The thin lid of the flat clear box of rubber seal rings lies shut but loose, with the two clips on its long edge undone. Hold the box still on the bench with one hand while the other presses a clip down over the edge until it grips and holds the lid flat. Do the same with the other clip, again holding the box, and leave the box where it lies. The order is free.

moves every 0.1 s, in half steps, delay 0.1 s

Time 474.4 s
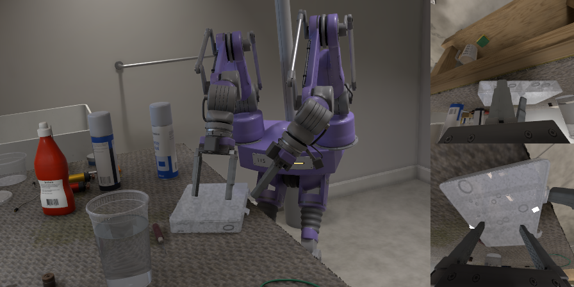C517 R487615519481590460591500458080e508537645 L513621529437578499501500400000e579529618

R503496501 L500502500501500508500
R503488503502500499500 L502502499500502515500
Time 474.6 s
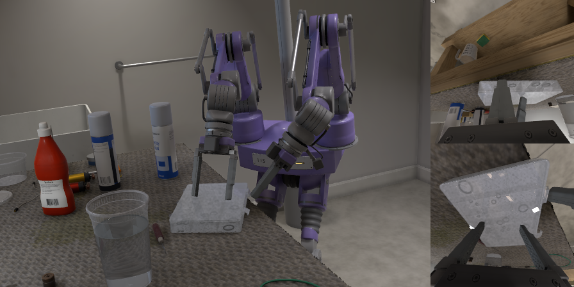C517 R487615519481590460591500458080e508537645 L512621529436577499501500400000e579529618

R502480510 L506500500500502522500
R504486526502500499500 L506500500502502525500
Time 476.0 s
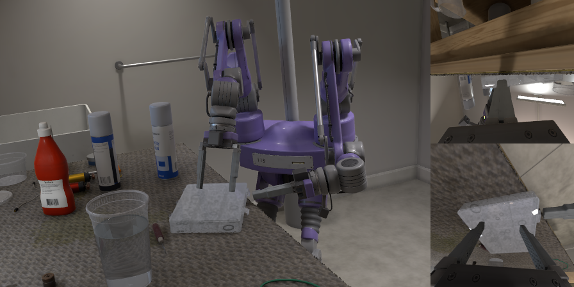C517 R489616532482590461590500457080e509528654 L512620530401515506494500400000e584547601

R504530500 L485502500
R506534500 L485502500
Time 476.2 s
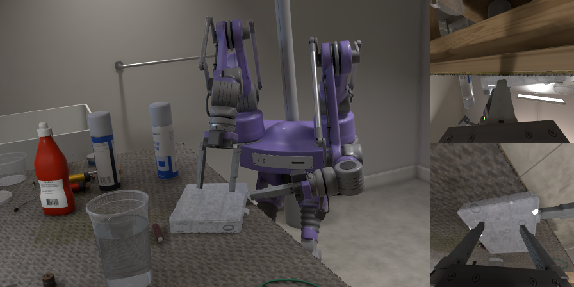C517 R489616532482590461590500457080e509528654 L511620530401514506494500400000e583548600

R510536498 L480502499
R513536499 L477502501
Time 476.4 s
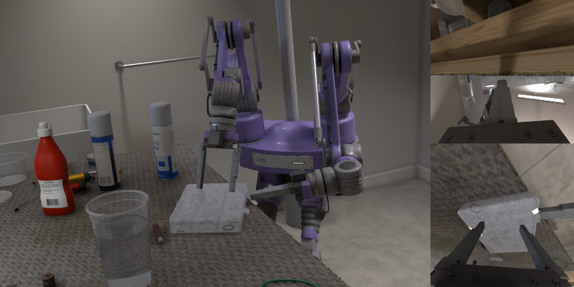C517 R489616532481590460590500457080e509528654 L511621530401514506494500400000e583548600

R514536498 L472504500
L470504501
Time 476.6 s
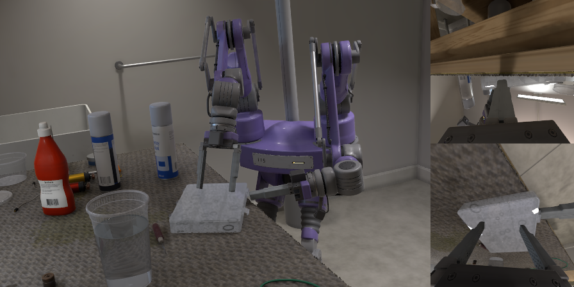C517 R489616532481590460590500457080e509528654 L511621530401514506494500400000e583548600

hold
R497504497500500500500 L497504497
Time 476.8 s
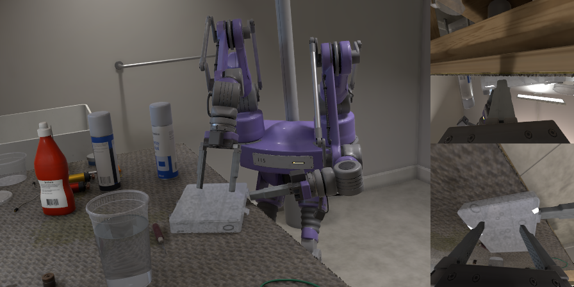C517 R489616532481590460590500457080e509528654 L511621530401513506494500400000e583548600

hold
hold
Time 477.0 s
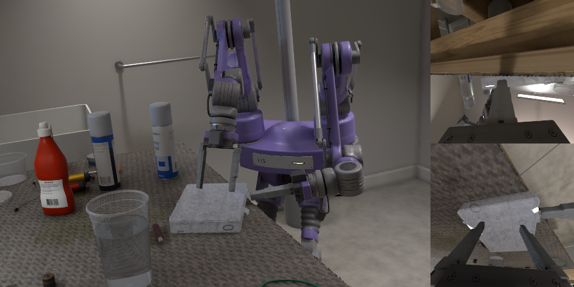C517 R489615532481589459590500457080e509527655 L511621530401513506494500400000e583548600

R502504499504500499500 L496498500
hold
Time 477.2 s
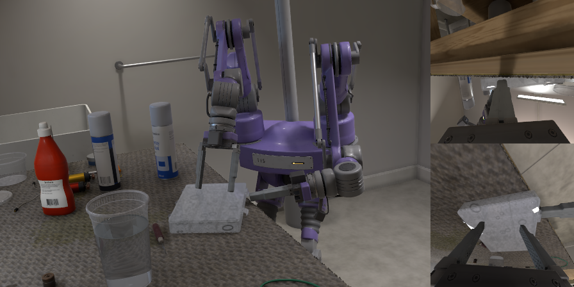C517 R488615532481589459590500457080e509527655 L511621530401514506494500400000e583548600

R504508499
R504516499 L494500500
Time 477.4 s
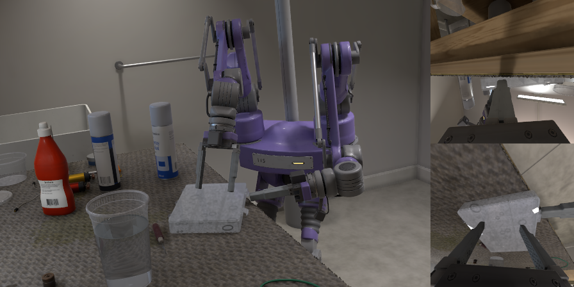C517 R488615532481589460590500457080e509527655 L511621530401514506494500400000e583548600

R506524498 L489502500
R508526499 L484502502
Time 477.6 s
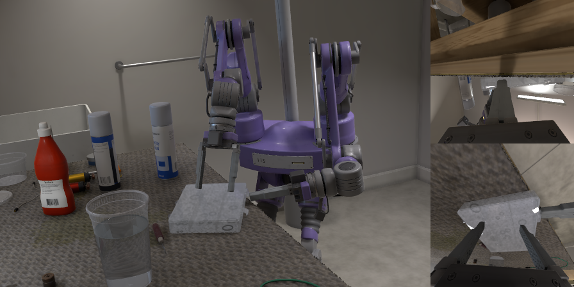C517 R488615532481589459590500457080e509527655 L510621530401514506494500400000e583548600

R512530497 L477504503
R516534498 L471504503
